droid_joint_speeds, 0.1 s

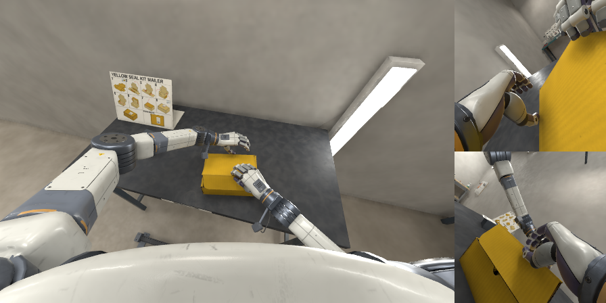R joints -15 32 -33 119 -5 -1 21, 406 -37 165, 59 49 -64, 46 43 77, 11, tips 24 43 119, 21 68 125, 4 71 125, -12 68 122, -27 69 109. L joints 65 18 -103 58 -8 39 67, 572 -65 118, 4 -54 -84, -2 84 -54, 62, tips 10 -8 123, 21 -84 126, 4 -84 126, -13 -85 121, -27 -87 109. Torso joints 884. Base. Head 0 54. Camera 120 0 727, 59 0 -81, 0 -100 0

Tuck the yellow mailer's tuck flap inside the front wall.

[-0.23, -0.23, 0.19, -0.24, -0.31, 0.75, -0.34, 0.50, -0.015, -0.067, 0.002, 0.002, 0.014, -0.001, 0.000, 0.000, 0.000, 0.000, 0.000, 0.000, 0.000, 0.000, 0.000, 0.00, 0.00, -0.01, 0.02, 0.00, -0.02, 0.00, 0.33, 0.000, 0.000, 0.000, 0.000, 0.000, 0.000, 0.000, 0.000, 0.000, 0.000, 0.000, 0.000, 0.000, 0.000, 0.000, 0.001, 0.000, 0.000, 0.00, 0.00, 0.00]
